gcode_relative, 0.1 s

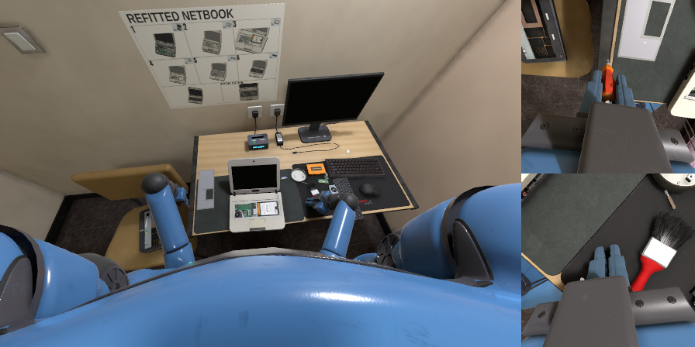R 391 -276 771, 35 40 -85, 81 -59 6, 8. L 397 313 880, 9 0 -100, -2 -100 0, 20. Base. Head -5 60. Camera 97 -5 1614, 49 -4 -87, -8 -100 0

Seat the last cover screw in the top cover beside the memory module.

T1 G91 G1 X0.6 Y-0.1 Z0.0 A0.0 B0.3 C0.0 S5.5
T2 G91 G1 X0.0 Y0.0 Z0.0 A0.0 B0.0 C0.0 S0.1
